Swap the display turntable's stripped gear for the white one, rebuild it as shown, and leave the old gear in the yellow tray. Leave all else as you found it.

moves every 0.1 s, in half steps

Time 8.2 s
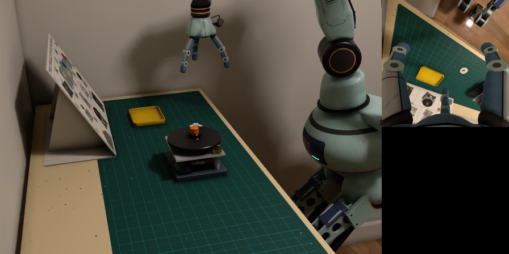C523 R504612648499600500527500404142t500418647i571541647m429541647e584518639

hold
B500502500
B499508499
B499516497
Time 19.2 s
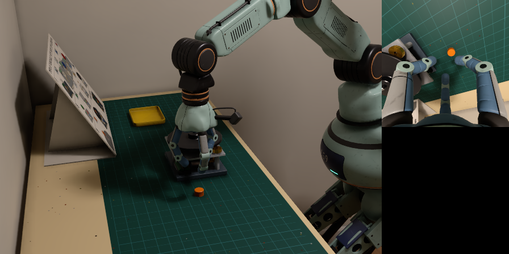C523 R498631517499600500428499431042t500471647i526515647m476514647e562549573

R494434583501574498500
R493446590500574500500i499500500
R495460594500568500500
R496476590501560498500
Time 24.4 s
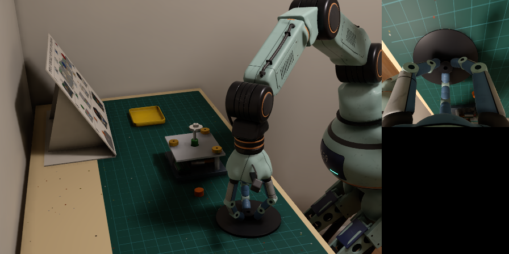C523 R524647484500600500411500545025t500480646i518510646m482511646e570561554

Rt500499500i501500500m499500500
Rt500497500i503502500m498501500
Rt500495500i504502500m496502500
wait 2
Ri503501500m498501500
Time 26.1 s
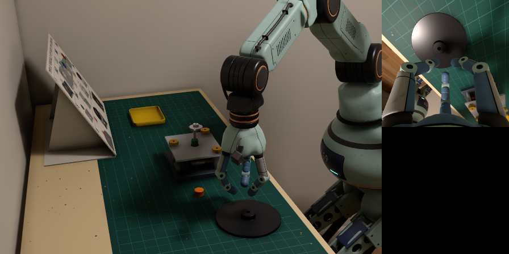C523 R522634493500600500433500574029t500477646i519511645m481512646e571552560

R477446582500580500500t500497501
R475452588500588500500
R472458591501590498500m499500500
R472462591503588500500
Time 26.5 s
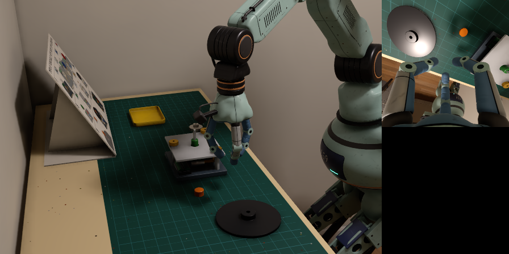C523 R516624512500600499493501600033t500475647i521512646m479513647e572540573

R474466592503586500500
R475474591502578501500
R474482585502566501500
R480496569503550500500
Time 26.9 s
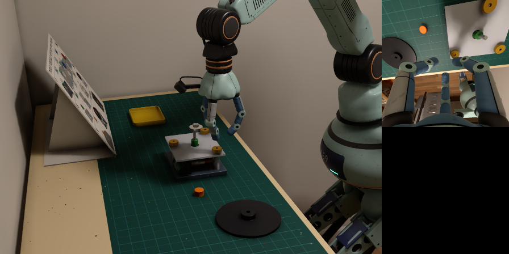C523 R511619532500600500546500589034t500475647i521512646m479512647e574533585

R486506548501536498500
R494506523500518500500
hold
R500500500
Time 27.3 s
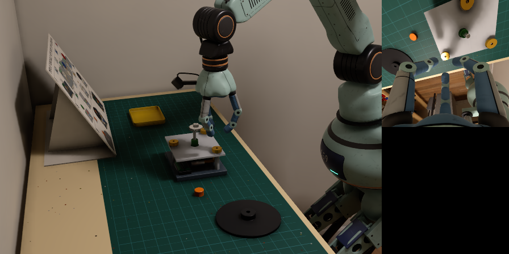C523 R510620536500600499556500583034t500475647i521512646m479512647e574531588

hold
R500504500
R500520500
R500536500
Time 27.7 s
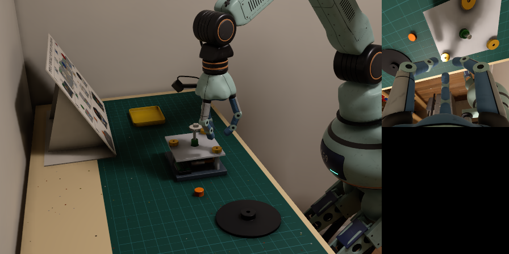C523 R510623536500600500556500583034t500475647i521512646m479512647e574532588

R500544500
R500544500
R500534500
R500524500t500505500i496498500m505497500
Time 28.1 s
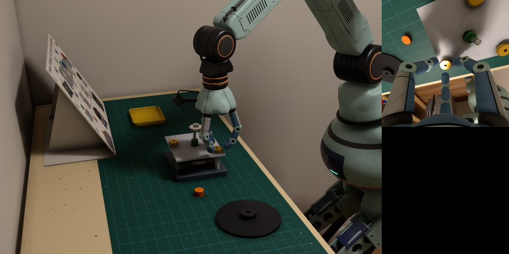C523 R510632536500600500556500583033t500475647i521512646m479512647e572534586

R500516500
R500510500t500505500
Rt500505500i496498500m505497500
Rt500505500i496498500m501499500
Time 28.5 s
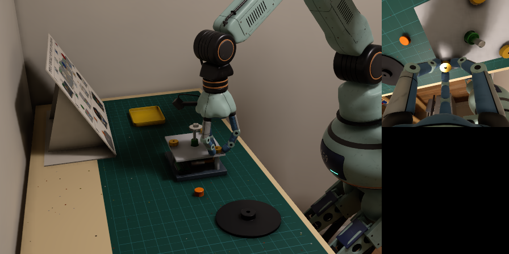C523 R510633536500600500556500583022t500482647i517510646m483510647e571534586

R500500500t500505500i496498500
Rt500505498i495497498m507496497
Rt500513493i484491491m519489490
Rt500519489i478487485m525485484
Rt500518490
Ri479488487m523486485
R500500500502498501500
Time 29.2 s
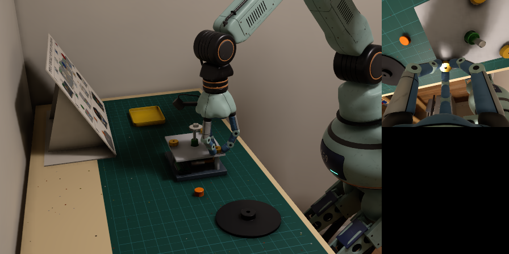C523 R510634536500600500556500583018t500484646i515509646m485509647e571534586

R500500500502488501500
R500500500501478498500
R502500501500466497500
R502500501498456499500
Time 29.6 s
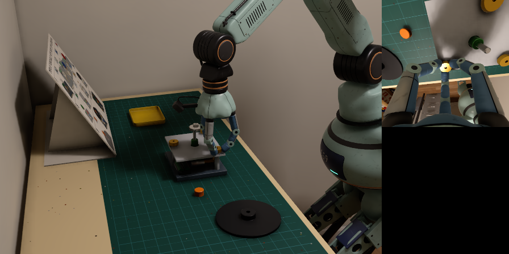C523 R510634536500600500538500593018t500484646i515509646m484508647e571535586

R500500503500452500500
R499500502500448500500t500520489i477486485m526486483
R500500500500444500500t500522487i475485482m529485480
R500500500500444500500t500521488i476485483m528486481
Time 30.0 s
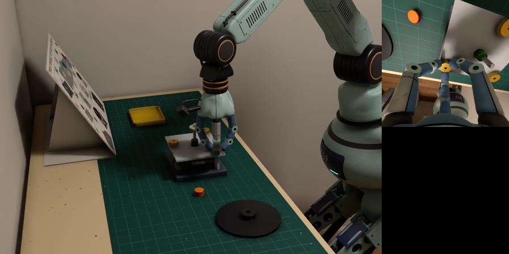C523 R510634536500600500498500600018t500484646i514509646m484508647e571535586

R500500500500446500500t500517490i481487487m524488485
R499498502500450500500t500518490i479487486m525487484
R499498502500468500500t500517491i480488487m524488485
R499500502500488500500t500519490i479487486m525487484
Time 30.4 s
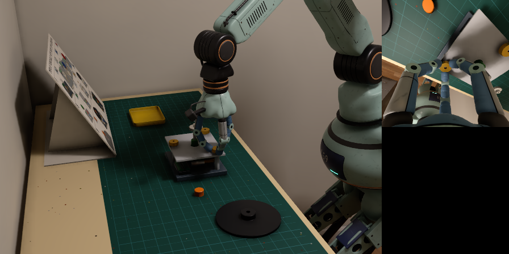C523 R510634536500600501469499595018t500484646i515509646m484508647e571535586

Rt500521488i476485483m528485481
Rt500523486i474484480m530484478
R499500502500492500500t500524486i472483479m531483477
R499498502498452499500
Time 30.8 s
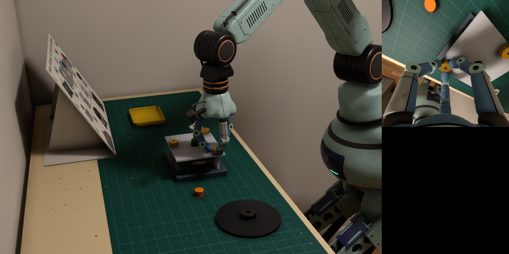C523 R510634536500600500462500592018t500484646i514508645m485508646e571535586

R499498502498410499500
R499498502500388500500
R499498502500384500500
R499498502498384499500
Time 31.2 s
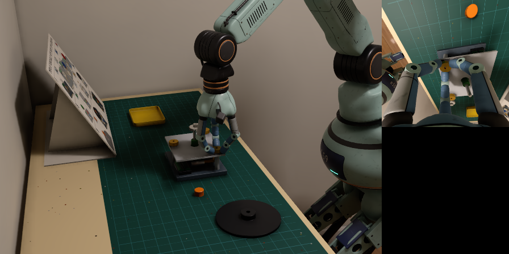C523 R510634536500600500406500534018t500484646i515508645m485508646e571534586

R499498502498382499500
R499498502498384499500
R497498500500382500500
R497498500500384500500
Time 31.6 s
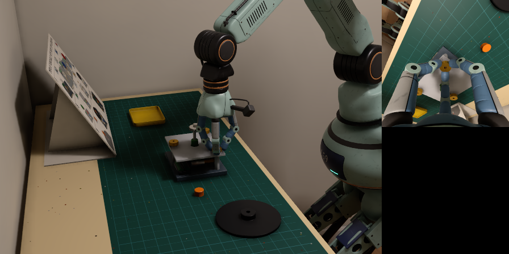C523 R510634536500600500414500449018t500484646i515508645m485508646e571534586

R498498499501382498500
R498500499500384497500
R498500499498382499500
R498498499498382499500
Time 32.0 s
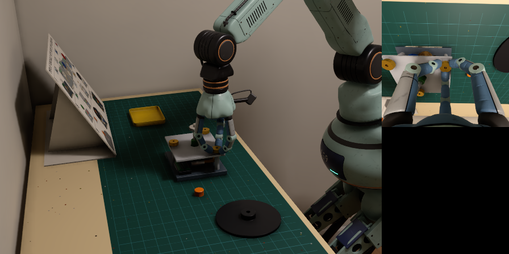C523 R510634536500600500485500401018t500484646i515508645m485508646e571535586

R498498499498384499500
R498500499498384499500
R500498500500382500500
R500498500500382500500
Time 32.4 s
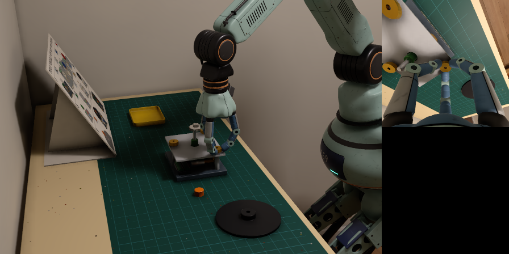C523 R510633536500600500566500425018t500484646i515508646m485508646e571534586

R498500499498382499500
R500498500498384499500
R500498500500386500500t500519490i478487486m524487485
R500500500500384500500t500507497i492495496m509495496
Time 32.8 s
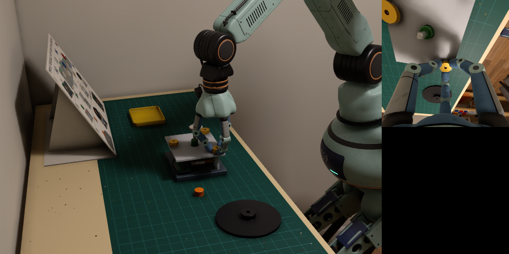C523 R510633536500600500600500504018t500484646i515508646m485509646e571534586

R500498500500390500500t500499500i501500500m499500500
R500500500500434500500t500497500i502501500m498501500
Rt500496500i503502500m497502500
R500500500501496498500m498502499
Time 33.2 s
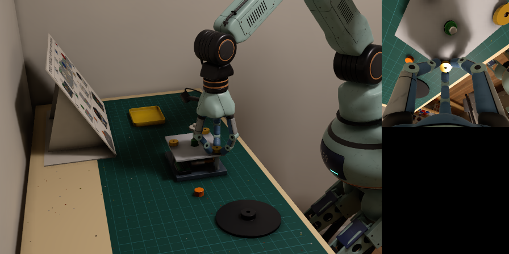C523 R510633536500600500590500543024t500480646i517510646m482510647e571534586

hold
Rt500499500m499501500
R500500500499510502500t500499500i501500500
R500500500499550502500t500499500
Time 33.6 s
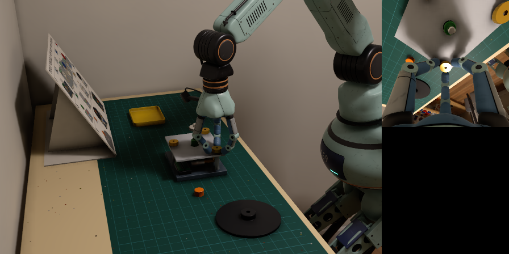C523 R510633536500600500593500536028t500478646i519511646m481511647e571535586

R500498500500594500500t500499500i501501500
R500498500502614501500t500499500
R500500500502618501500
R500500500500616500500
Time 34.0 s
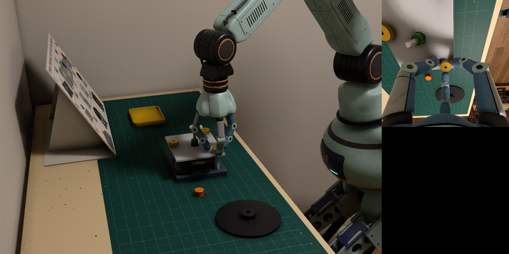C523 R510633536500600500589500454029t500477646i520512646m481511647e571534586

R500500500500618500500
R500500500502618501500
R500502500502618501500
R500502500502618501500
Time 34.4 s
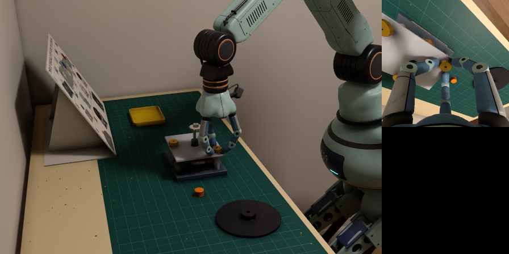C523 R510633536500600500520500402030t500477646i520512646m481511647e571534586

R500500500500620500500
R500498500500618500500
R500500500502618501500
R500500500502616501500
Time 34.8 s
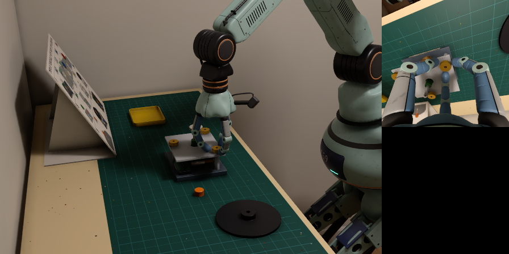C523 R510633536500600501445501416030t500477646i520512646m481511647e571535586

R500500500500616503500
R500500500500618503500
R500500500500618500500
R500500500500616500500
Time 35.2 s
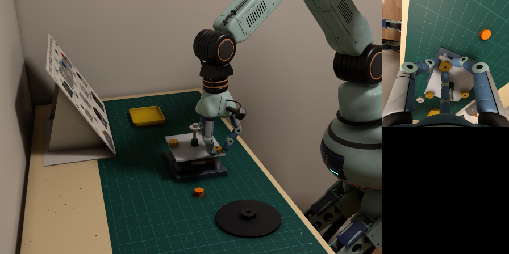C523 R510633536500600500400500500030t500477646i520512646m481511647e571535586

R500500500502620501500
R500500500500620503500
R500500500500620503500
R500500500502618501500
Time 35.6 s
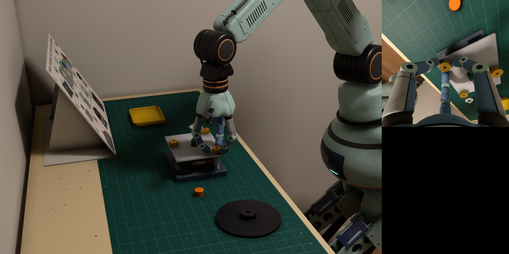C523 R510633536500600501437499578030t500477646i520512646m481511647e571534586

R500500500500616500500
R500500500499620502500
R500500500500618503500t500505500i497498500m504498500
R500502500502616501500
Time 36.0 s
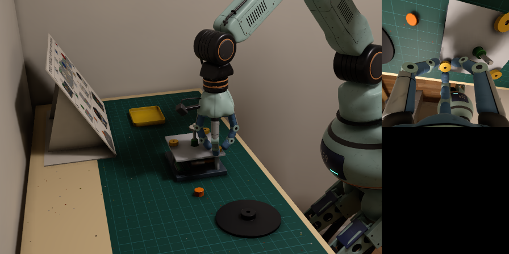C523 R510633536500600500521500598026t500480646i519511646m482510647e571534586

R500502500502612501500t500505500i497498500m505497500
R500502500500570500500i496498500m500499500
R500500500500526500500t500499500i496498500
Rt500501500i499500500m503498499
